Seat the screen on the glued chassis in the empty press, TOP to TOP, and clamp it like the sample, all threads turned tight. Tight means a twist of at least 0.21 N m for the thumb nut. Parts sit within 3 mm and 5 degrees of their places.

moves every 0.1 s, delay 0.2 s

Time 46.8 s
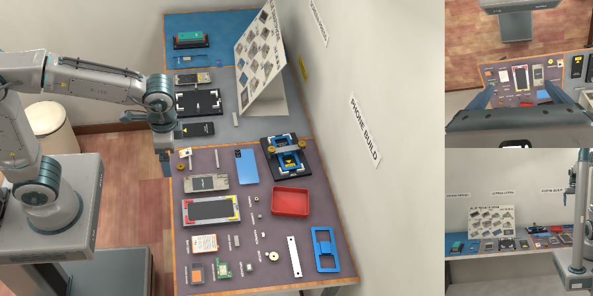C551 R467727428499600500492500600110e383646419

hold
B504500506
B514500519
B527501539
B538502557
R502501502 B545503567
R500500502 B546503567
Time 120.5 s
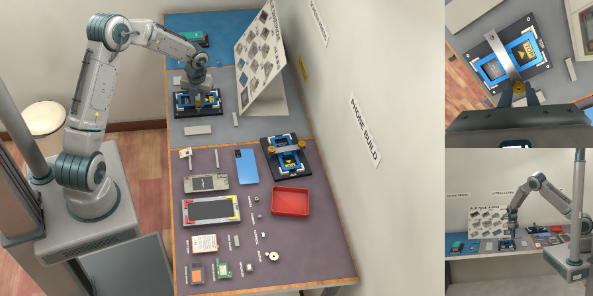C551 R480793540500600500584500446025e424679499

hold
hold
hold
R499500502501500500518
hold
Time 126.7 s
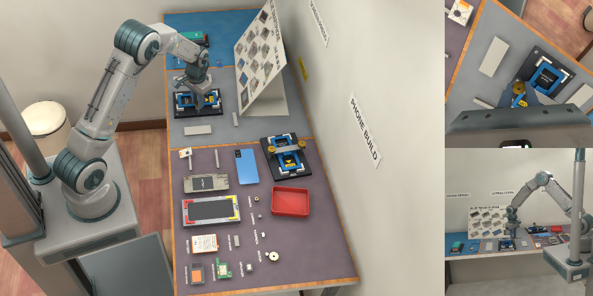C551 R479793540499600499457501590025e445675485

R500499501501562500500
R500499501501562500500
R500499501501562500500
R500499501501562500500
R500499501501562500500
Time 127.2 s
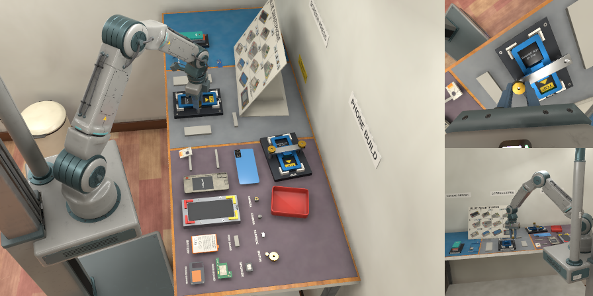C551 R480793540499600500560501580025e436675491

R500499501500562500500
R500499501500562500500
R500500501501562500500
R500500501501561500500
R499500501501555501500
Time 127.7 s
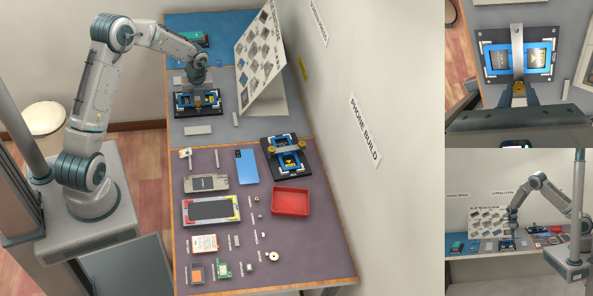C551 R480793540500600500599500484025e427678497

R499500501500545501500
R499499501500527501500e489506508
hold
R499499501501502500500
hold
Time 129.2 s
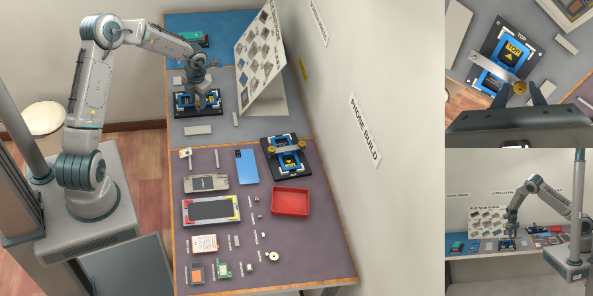C551 R480793540501600501582500442043e423679500

R500500500500445500500
R500500500500445500500
R500500500500445500500
R499500500500448499500
R500500500500465500500
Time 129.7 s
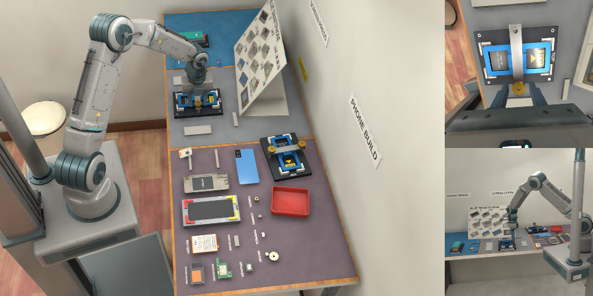C551 R480793540499600500594500533043e432676494

R500499499500484500477
R500500500500496500500
R499500500
hold
hold
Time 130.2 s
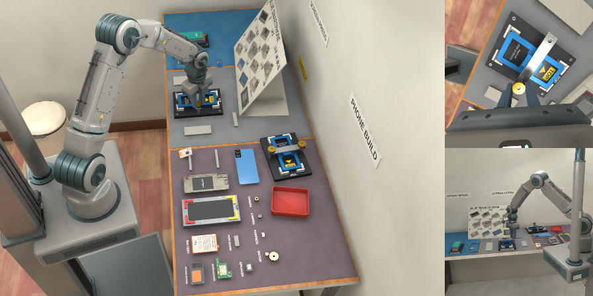C551 R480793540499600500572500569025e434676492

hold
R500500501500514500490
R500500501500528500500
R500500501500540500500
R500500501500547501500
R500500501501550501500
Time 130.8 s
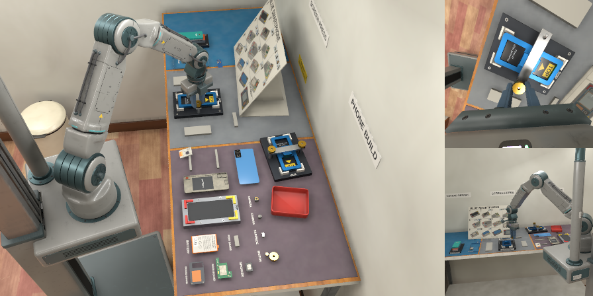C551 R480793540500600500587500550025e431676494

R500500501501549500500
R499500501500545500500
R499500501500537501500
R499500501500522501500
hold
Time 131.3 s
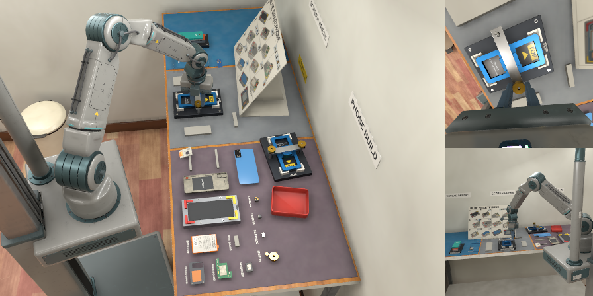C551 R480793540500600500594500466025e425679499

hold
R499500501501500500500
hold
hold
R499500501500500500518
hold
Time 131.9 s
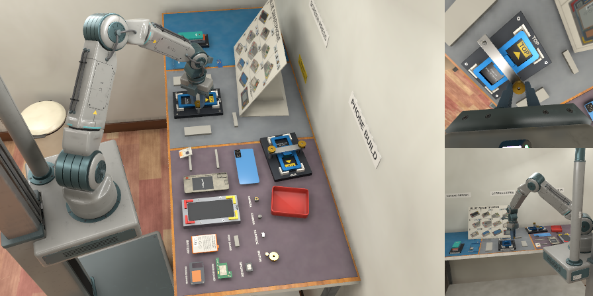C551 R480793540501600501591500459026e424679499

hold
hold
R501500499500496501500
R501500499500479500500
R501500499500460500500
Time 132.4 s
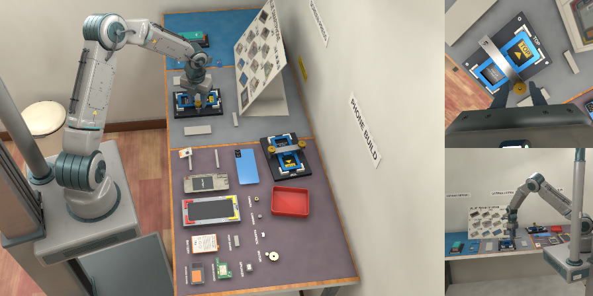C551 R479793540500600500592500460043e424679499

R500499499500449500500
R500499500500449500500
R500499500500465500500
R500500500500484500477
hold
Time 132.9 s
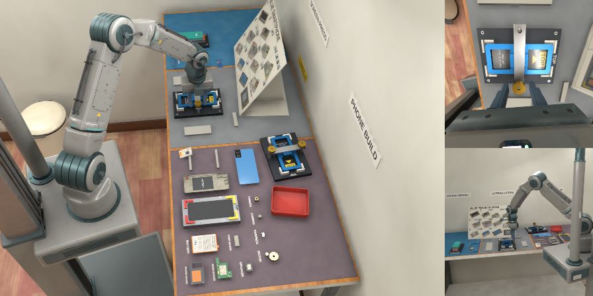C551 R480793540499600500594501534043e431677495

hold
R500500500500500500500
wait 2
R500500500500513500490
R500500500501528500500
R500500500501540500500
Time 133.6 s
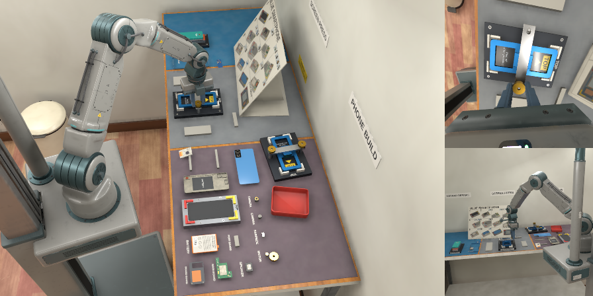C551 R480793540499600500595501530025e430677495

R500500500500545500500
R499500500500548500500
R499500500500548501500
R499500500500543501500
R499500500500535501500
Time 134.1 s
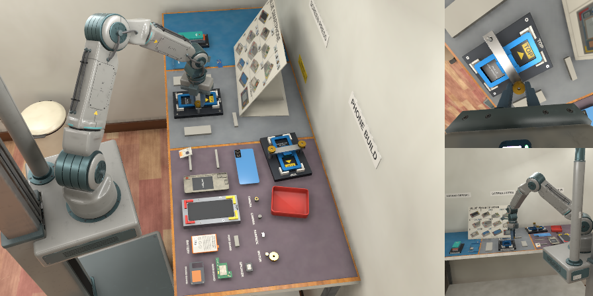C551 R480793540500600501589500455025e424679499

R499500500500521501500
hold
hold
hold
R499500501500500501518
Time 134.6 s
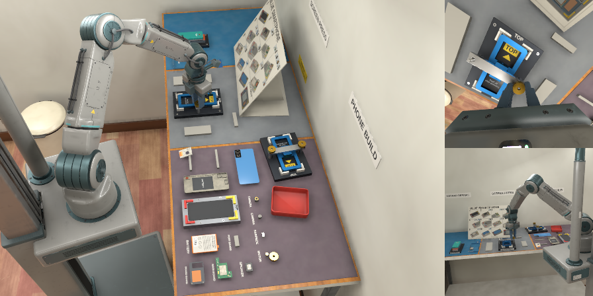C551 R480793540501600500569500428025e421681501

hold
R499500500
hold
R501500499500488500500
R501500499500468499500
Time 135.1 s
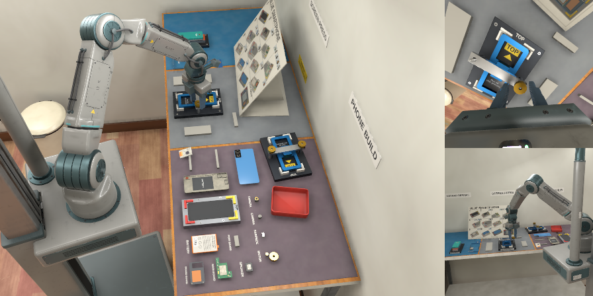C551 R480793540500600500569500428043e421681501

R501500499500452499500
R500500499500445500500
R500499500500444500500
R500499500500445500500
R500499500500445500500
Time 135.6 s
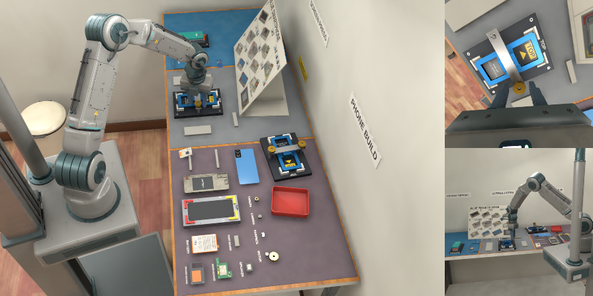C551 R480793540500600500600500506043e428678497

R500500500500445500500
R500500500500445500500
R499500500500445500500
R499500500500445499500
R500500500500445499500
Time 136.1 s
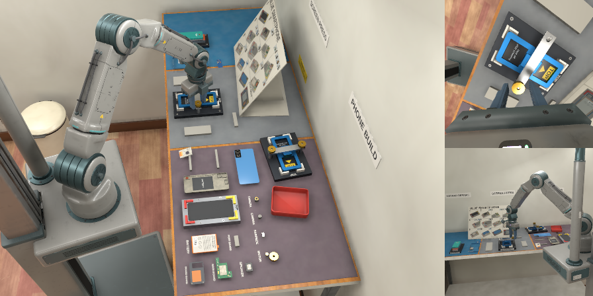C551 R480793540499600500560501580043e436675491

R500500500500456500500
R500500500500475500500
R500500500500491500477
hold
hold
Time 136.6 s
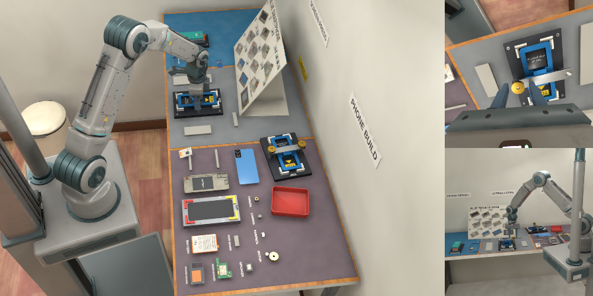C551 R479793540500600500502500600043e440675488

hold
hold
hold
R500500501500514500490
R500500501500529500500
R500500501501542501500
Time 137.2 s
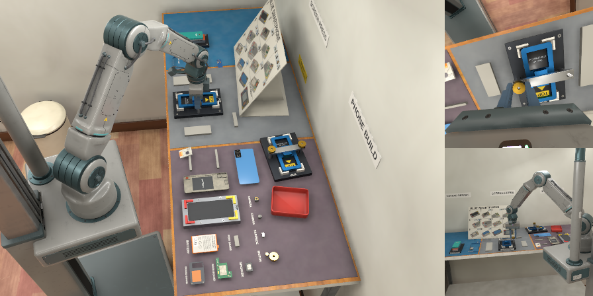C551 R480793540499600500508501600025e440675488

R500500502501549501500
R500500502501553501500
R500500502500553500500
R500500501500553500500
R500500501500553500500
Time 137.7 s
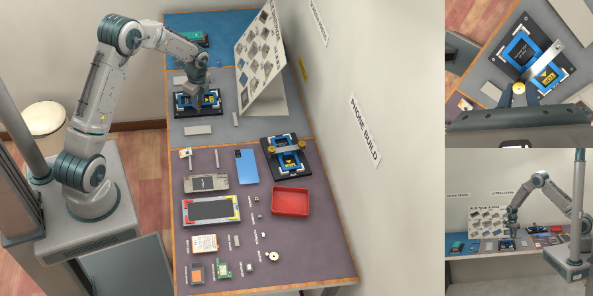C551 R480793540499600500572500569025e434676493

R500500501501553501500
R500500501501552501500
R500500501500546500500
R500500501500538500500
R500500501500523500500
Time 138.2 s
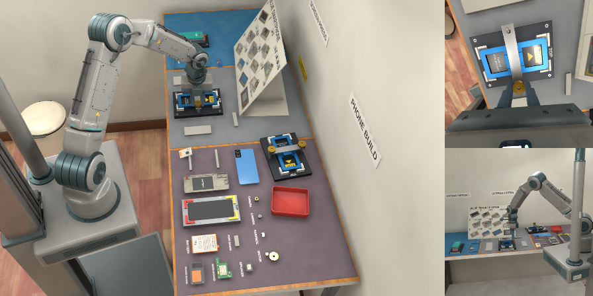C551 R480793540500600501599500485025e426678498

hold
hold
R500500501500500500500
R499500502
hold
R499500502500499500518
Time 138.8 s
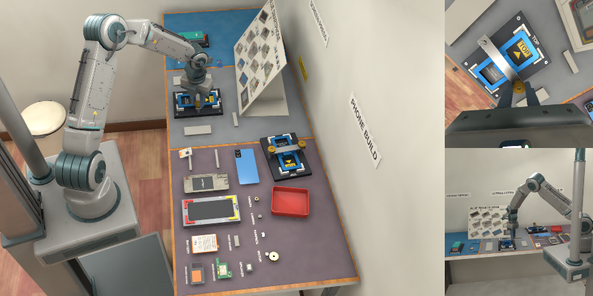C551 R480793540500600500591500459025e424679499

hold
hold
hold
R501499498500496500500
R501500499500477500500
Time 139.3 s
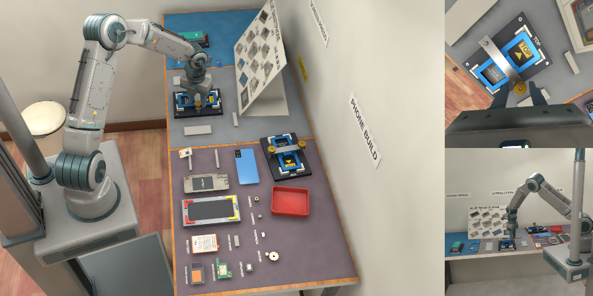C551 R479793541500600500591500459043e424679499

R501500499500456500500
R501500499500443500500
R500499499500440500500
R500499500500440500500
R500500500500441500500
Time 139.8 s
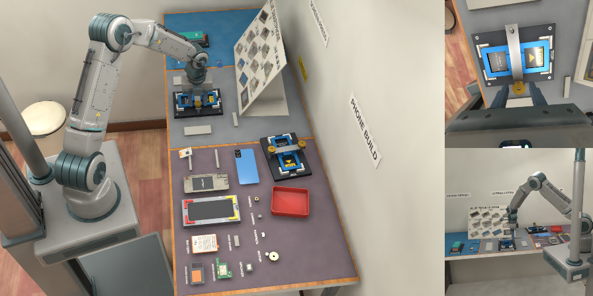C551 R480793540499600500592500540043e430677495

R500500500500441500500
R499500500500440500500
R500499500500440499500
R500500499500440499500
R500500499500441500500
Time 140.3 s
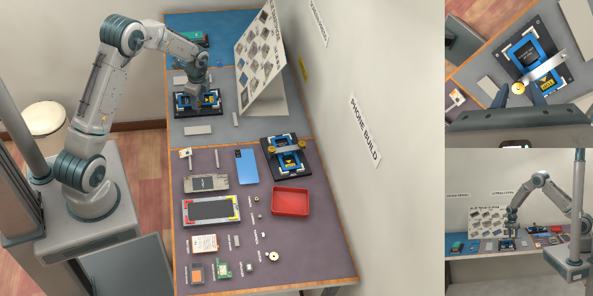C551 R480793540499600500521500598043e439675489

R500500499500441500500
R500500500500440500500
R500500500499440500500
R500500500499440499500
R500500500500441499500
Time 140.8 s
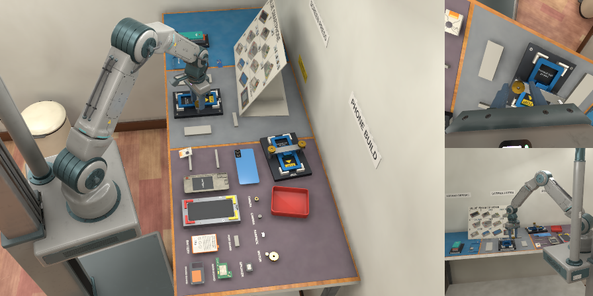C551 R479793540500600499426500567043e448675483

R499500500500441500500
R500500499499440500500
R501501499499440500500
R501500500500441500500
R500500500500441500500
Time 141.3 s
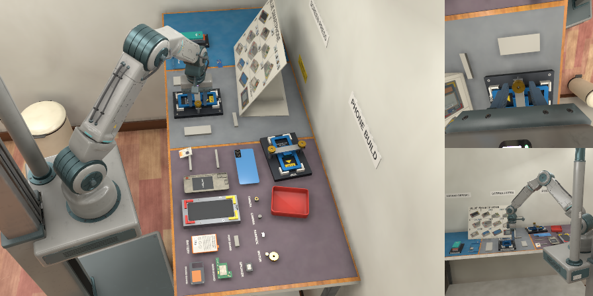C551 R479793540501600499409500459043e456677478

R500500500500440500500
R500500500500440500500
R500500500500441500500
R500500499500441499500
R500500500500444499500
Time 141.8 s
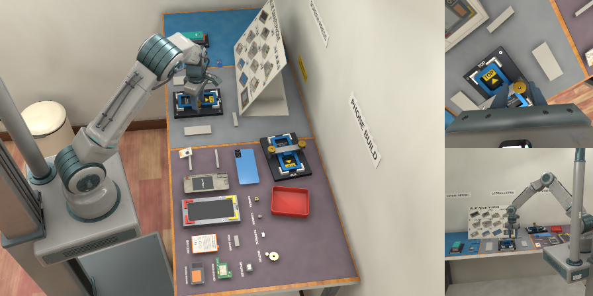C551 R479793541500600500480500402043e465680472

R500500500500462500500
R500500500500482500477
R500500500500495500500
hold
R499500501
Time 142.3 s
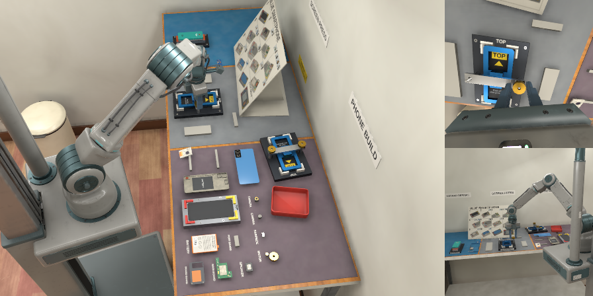C551 R479793540501600501536500407025e470683469

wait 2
R499500501500516500490
R499500501500533500500
R499500501500547500500
R499500501501554500500
R499500501501558500500
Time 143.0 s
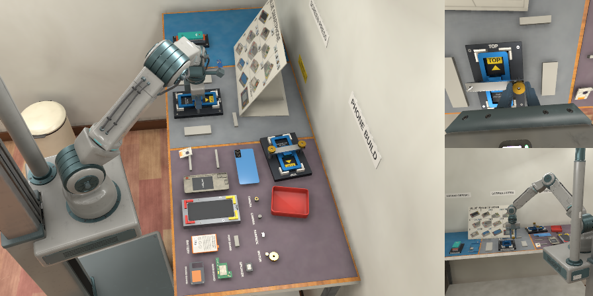C551 R479793540501600500498500400025e466681471

R499500501501559500500
R499500501501560500500
R499499501501560500500
R499499501501559500500
R499499502501559500500
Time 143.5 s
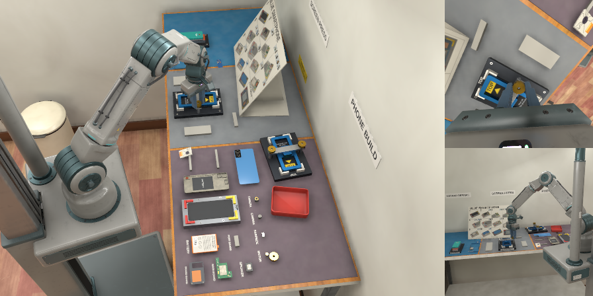C551 R479793540500600498409500458025e458677477

R499499502501559500500
R499499502501560500500
R499499502501560500500
R499499502501561500500
R499499501501561500490
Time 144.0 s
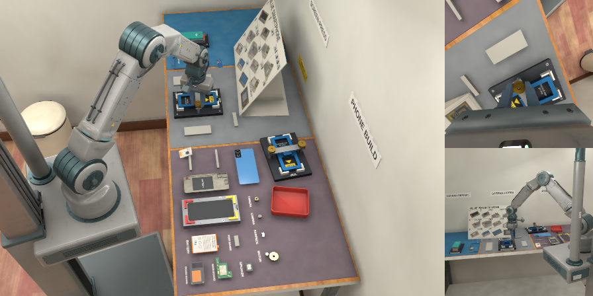C551 R479793540500600499411500546026e449675482

R499499500501561500490
R499499500500560500490
R499500501500560501490
R499500501501560501490
R499500501501560500490
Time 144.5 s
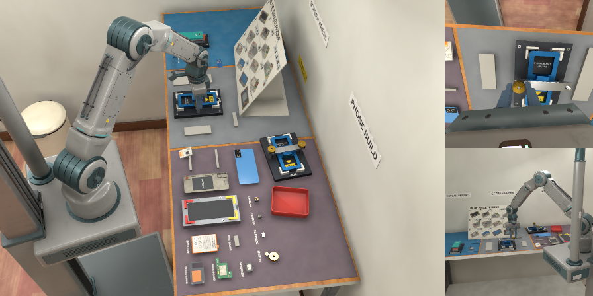C551 R480793540499600499494501600028e441675488

R499500501500560500500
R500500501500560500490
R501500501501560501490
R501500500501558500490
R501500500500552500490
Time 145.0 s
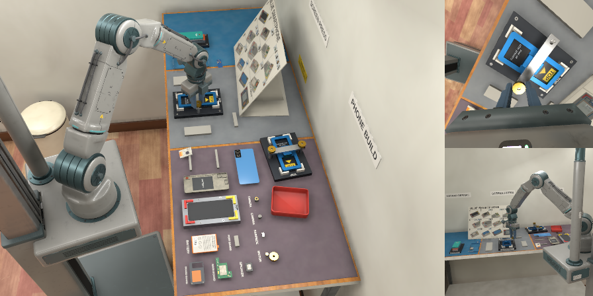C551 R479793540499600500583501556027e433676493

R500500500500543500490
R500500500500527500490
R500500499500511500490
R500500500500502500490
hold
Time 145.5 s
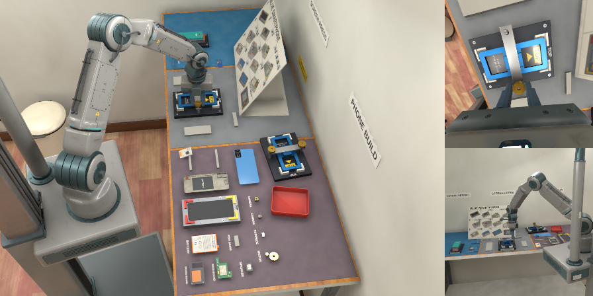C551 R480793540500600500600500498027e428678497

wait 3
R500500500500500500516
hold
R499500500
hold
hold
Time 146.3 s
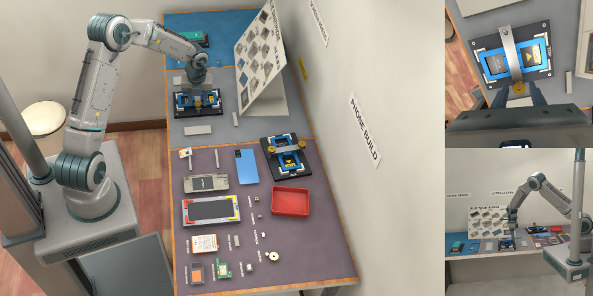C551 R480793540500600500600500498043e428678497

hold
R500495500
R501489498500499500496
R505478490500496500500
R509473478500492500500
R517477461500487500500
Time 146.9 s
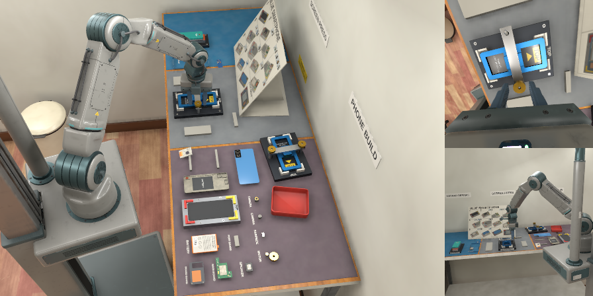C551 R480790540500600501600500499039e427675495

R522487447500483500500
R526496439500481500500
R527499436500481500500
R527500435500481500500
R527500435499480500500
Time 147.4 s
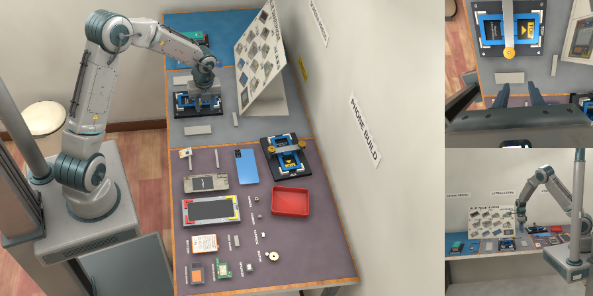C551 R491782514499600501596500529039e434665479

R527500435499480500500
R527500436500480500500
R527500435500480499500
R527500435499480499500
R527499435499480500500
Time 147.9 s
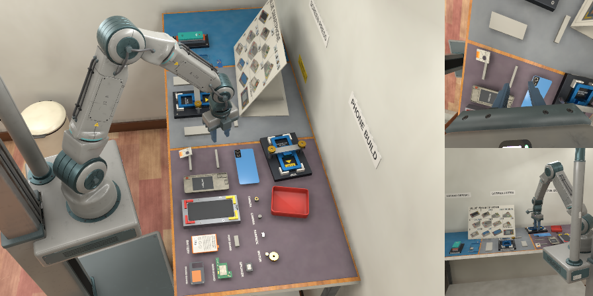C551 R504782484499600501582500557039e445661463

R527500436499480500500
R527500435500480500500
R527500434500480500500
R527500435499480500500
R527500435499480499500
